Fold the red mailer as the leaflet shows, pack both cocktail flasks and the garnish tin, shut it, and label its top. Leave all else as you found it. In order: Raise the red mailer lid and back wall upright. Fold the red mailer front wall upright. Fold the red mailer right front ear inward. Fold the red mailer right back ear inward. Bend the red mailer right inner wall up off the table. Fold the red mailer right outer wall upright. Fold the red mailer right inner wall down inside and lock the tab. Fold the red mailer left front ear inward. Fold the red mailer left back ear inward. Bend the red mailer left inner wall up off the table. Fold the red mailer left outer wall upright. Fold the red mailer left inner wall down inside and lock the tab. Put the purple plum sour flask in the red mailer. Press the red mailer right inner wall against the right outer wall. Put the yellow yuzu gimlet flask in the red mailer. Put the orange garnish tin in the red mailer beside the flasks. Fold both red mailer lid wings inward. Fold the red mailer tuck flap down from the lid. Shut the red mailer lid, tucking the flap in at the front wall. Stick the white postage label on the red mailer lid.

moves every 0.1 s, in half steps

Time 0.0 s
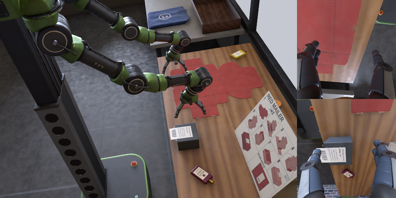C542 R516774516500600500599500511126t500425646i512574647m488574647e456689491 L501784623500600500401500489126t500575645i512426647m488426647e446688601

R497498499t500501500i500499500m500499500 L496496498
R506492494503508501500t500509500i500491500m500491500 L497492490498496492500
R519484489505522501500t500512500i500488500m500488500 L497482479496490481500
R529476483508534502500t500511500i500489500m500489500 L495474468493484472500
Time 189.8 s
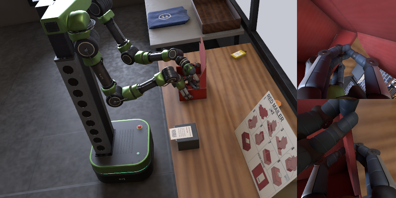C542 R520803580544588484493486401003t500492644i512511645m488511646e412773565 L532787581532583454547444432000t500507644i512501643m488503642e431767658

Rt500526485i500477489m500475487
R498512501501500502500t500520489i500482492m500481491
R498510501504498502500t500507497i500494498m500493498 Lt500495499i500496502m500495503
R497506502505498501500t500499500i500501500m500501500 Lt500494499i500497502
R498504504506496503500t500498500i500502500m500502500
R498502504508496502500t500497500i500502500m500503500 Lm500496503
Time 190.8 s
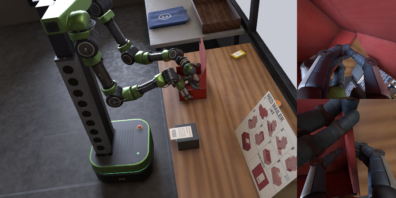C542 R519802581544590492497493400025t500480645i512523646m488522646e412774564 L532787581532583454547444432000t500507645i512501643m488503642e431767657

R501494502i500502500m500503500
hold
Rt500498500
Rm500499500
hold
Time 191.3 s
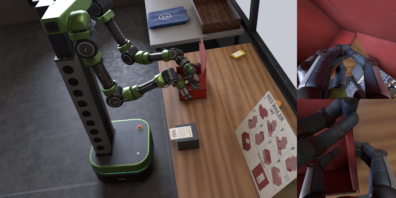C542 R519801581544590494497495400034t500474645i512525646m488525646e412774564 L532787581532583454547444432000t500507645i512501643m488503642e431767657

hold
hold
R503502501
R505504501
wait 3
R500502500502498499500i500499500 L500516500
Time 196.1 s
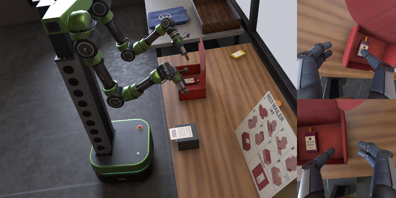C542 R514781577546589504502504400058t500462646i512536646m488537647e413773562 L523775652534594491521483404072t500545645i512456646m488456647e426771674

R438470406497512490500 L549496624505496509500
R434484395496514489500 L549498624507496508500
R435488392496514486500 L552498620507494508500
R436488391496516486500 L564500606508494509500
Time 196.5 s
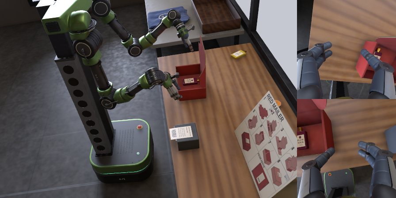C542 R503776559552586499494503400058t500462646i512536646m488537647e402774562 L532775674529596494524487404072t500545645i512456646m488456647e438766681

R436488391495516487500 L582504581508494509500
R435488390495516487500 L597508527508494509500
R435490390495514487500 L605512473508494509500
R435490390495514487500 L605516434507494508500
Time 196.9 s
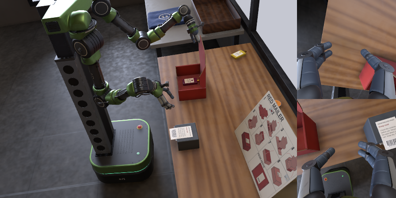C542 R491774539559581492485501401058t500462646i512536646m488537647e394774566 L548777683522597499528493404072t500545645i512456646m488456647e453757685

R439490396495514487500 L603522419506496506500
R459492429 L599530416506496506500
R478496466498506497500 L596536418506496506500
L592540420505496504500
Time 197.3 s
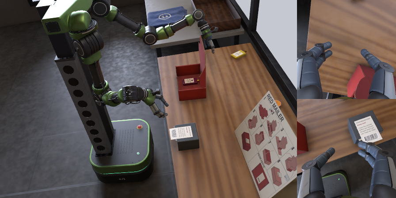C542 R484773526563577487479500402058t500462646i512536646m488537647e393774569 L565781671518598503530497405072t500545645i512456646m488456647e468745679

L585538427503496505500
L559528447
L530514468
L508504486
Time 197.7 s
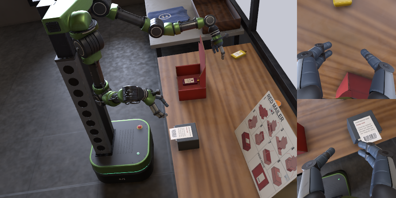C542 R484773525562577486478500402058t500462646i512536646m488537647e393774569 L579788659514599505533500405072t500545645i512456646m488456647e479731674

hold
hold
hold
hold
hold
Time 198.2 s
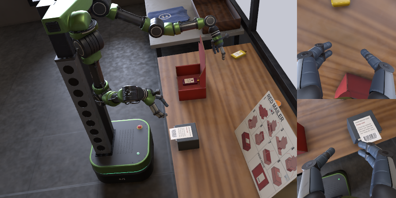C542 R483773525562577486478500402058t500462646i512536646m488537647e393774569 L579788658514599505532500405072t500545645i512456646m488456647e479731673

R497498499 L497498499
R496496500 L497498499
hold
hold
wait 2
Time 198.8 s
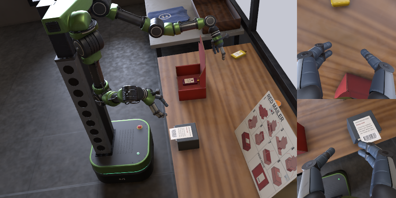C542 R483772525562577486478500402058t500462646i512536646m488537647e393774569 L579788658515599505532500405072t500545645i512456646m488456647e479731673

B506499503
B516497507
B527495512
B536493517
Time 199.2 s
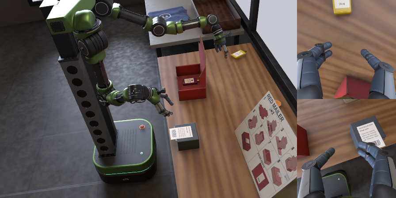C542 R493772527563577488481500402058t500462646i512536646m488537647e400774568 L586787662515599505535500406072t500545645i512456646m488456647e484731674

B544491520
B549491522
B552491523
B551491524
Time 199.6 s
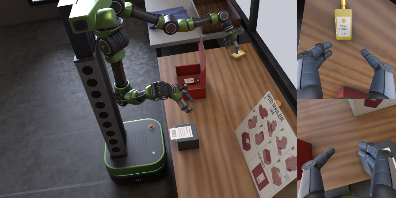C542 R522773530563577492488500401058t500462646i512536646m488537647e425774565 L605788672514599506541500409072t500545645i512456646m488456647e501731677

B548491522
R496498500 L496496500 B542492520
B535493516
B526495512
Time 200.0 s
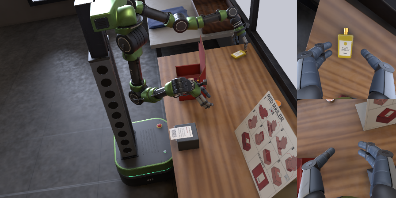C542 R545773535564577496493500400058t500462646i512536646m488537647e447774565 L620788681513599507546500411072t500545645i512456646m488456647e516732681

B516497508
hold
hold
hold
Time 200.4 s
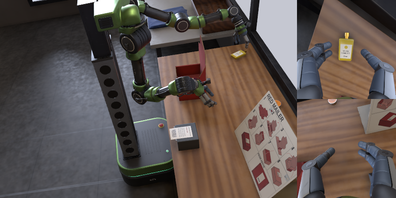C542 R547772536564577496494500400058t500462646i512536646m488537647e452774565 L621787683514599507547500412072t500545645i512456646m488456647e519732682

hold
hold
hold
hold
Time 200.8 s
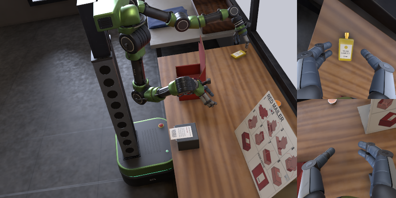C542 R548773536564577496494500400058t500462646i512536646m488537647e452774565 L621788683513599507547500412072t500545645i512456646m488456647e519731682

hold
hold
hold
hold
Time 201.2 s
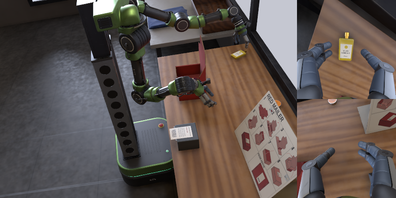C542 R547772536564577496494500400058t500462646i512536646m488537647e452774565 L621788683514599507547500412072t500545645i512456646m488456647e519731682

L484532493500498500500
L474562487
L471576487500496500500
L481566491
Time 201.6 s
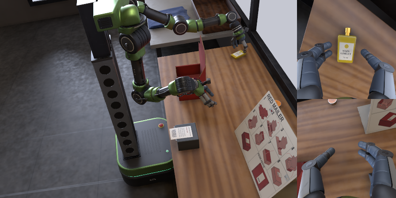C542 R548773536564577496494500400058t500462646i512536646m488537647e452774565 L618798681513599507549500413072t500545645i512456646m488456647e516736681

L488556495
L493546500
L497530502
L498516501
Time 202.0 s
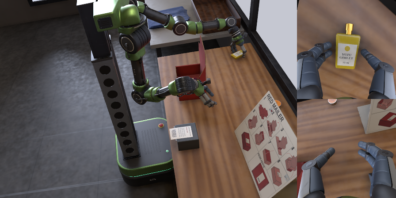C542 R548773536564577496494500400058t500462646i512536646m488537647e452774565 L617806681513599507549500413072t500545645i512456646m488456647e516737680

hold
hold
hold
Lt500495500i500504500m500504500
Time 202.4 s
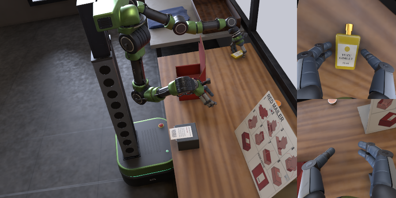C542 R548773536564577496494500400058t500462646i512536646m488537647e452774565 L617806681513599508549500413072t500545645i512456646m488456646e516736680

Li500505500m500505500
Lt500495500i500505500
Lt500495500i500505500m500505500
Lt500495500i500505500m500505500
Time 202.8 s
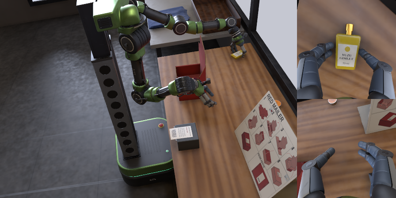C542 R548773536564577496494500400058t500462646i512536646m488537647e452774565 L617806681513599508549500413062t500539645i512462647m488457646e516736680

Lt500495500i500505500
Lt500495500i500505500m500501500
Lt500495500i500505500
Lt500497500i500502500m500504501
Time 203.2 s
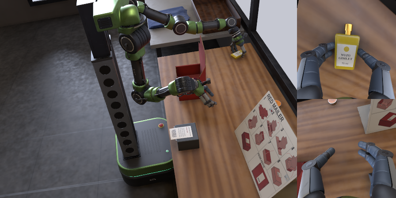C542 R548773536564577496494500400058t500462646i512536646m488537647e452774565 L617806681513599508549500413057t500535645i512465647m488457646e516736680

Lt500492499i500507499m500509500
Lt500487497i500512498m500514499
Lt500486497i500513498m500514499
Lt500485496i500517496m500511499
Li500518497m500509500
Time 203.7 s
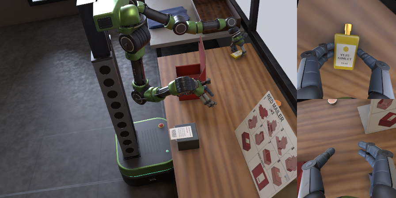C542 R548773536564577496494500400058t500462646i512536646m488537647e452774565 L617806681513599508549500413051t500532645i512465647m488463646e516736680

Lt500485497
hold
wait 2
L497496499
L496478500
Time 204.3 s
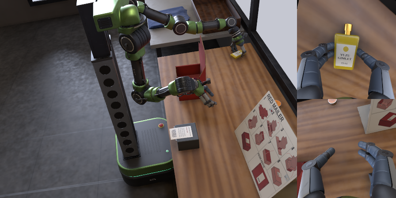C542 R548773536564577496494500400058t500462646i512536646m488537647e452774565 L617806681513599508549500413051t500532645i512465647m488463646e516736680

L495452499
L482422497502502499500
L461408493500504500500
L428424484500508500500
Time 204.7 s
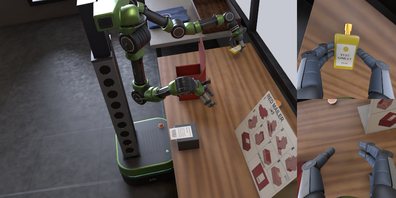C542 R548773536564577496494500400058t500462646i512536646m488537647e452774565 L613793680514599507548500412051t500532645i512465647m488464647e512741680

L399448478500510500500
L380470473500512500500
L375476473500512500500
L373478473499512503500
